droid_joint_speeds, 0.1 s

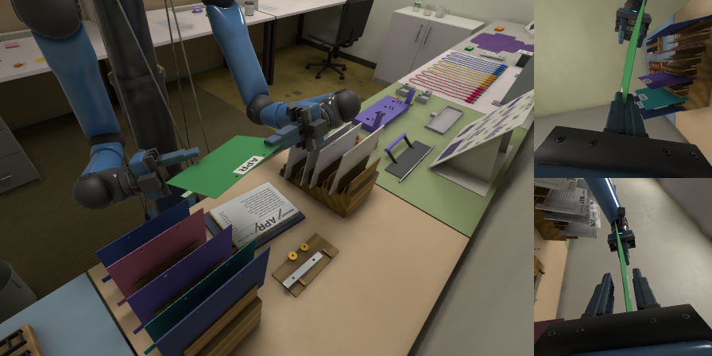R joints 22 -11 123 99 -76 5, 450 -136 264, 51 82 24, -34 -6 94, 32. L joints -1 29 94 88 -96 13, 553 -15 309, -9 -99 -9, 34 5 -94, 5. Torso joints 675. Base. Camera 869 -364 656, -50 53 -68, 70 72 5

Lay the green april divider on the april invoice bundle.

[-0.15, 0.04, 0.03, -0.07, 0.15, 0.05, 0.66, 0.00, 0.00, 0.02, 0.00, 0.00, 0.01, 1.00, 0.000, 0.000, 0.000, 0.00]
